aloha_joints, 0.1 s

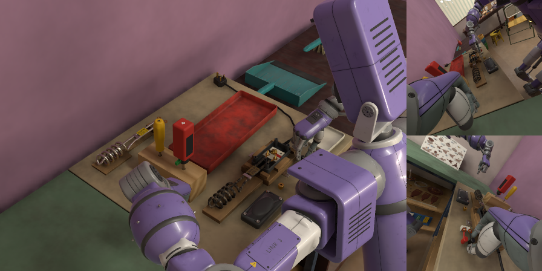R joints 134 72 -124 129 113 -32 -42, 368 -133 877, -2 16 -99, 20 97 15, 9, tips 15 30 124, 15 64 126, 7 44 67, -10 41 61. L joints 109 106 -74 119 126 -73 -59, 329 359 982, 0 0 -100, -36 93 0, 0, tips 21 -44 80, 17 -46 124, 6 -44 75, -10 -40 66. Torso joints 376. Base. Camera -335 856 1926, 58 -50 -64, -64 -77 2
[1.909, 1.850, -1.287, 2.076, 2.205, -1.273, -1.030, 0.00, 0.021, -0.044, 0.080, 0.017, -0.046, 0.124, 0.006, -0.044, 0.075, -0.010, -0.040, 0.066, 2.334, 1.254, -2.156, 2.251, 1.976, -0.567, -0.740, 0.09, 0.015, 0.030, 0.124, 0.015, 0.064, 0.126, 0.007, 0.044, 0.067, -0.010, 0.041, 0.061, 0.376, 0.000, 0.000, 0.000]

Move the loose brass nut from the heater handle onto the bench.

[1.909, 1.851, -1.287, 2.076, 2.205, -1.273, -1.030, 0.00, 0.021, -0.044, 0.080, 0.017, -0.047, 0.125, 0.006, -0.044, 0.075, -0.010, -0.040, 0.067, 2.334, 1.254, -2.156, 2.251, 1.976, -0.567, -0.740, 0.09, 0.015, 0.031, 0.124, 0.015, 0.064, 0.126, 0.007, 0.044, 0.071, -0.010, 0.041, 0.066, 0.376, 0.000, 0.000, 0.000]
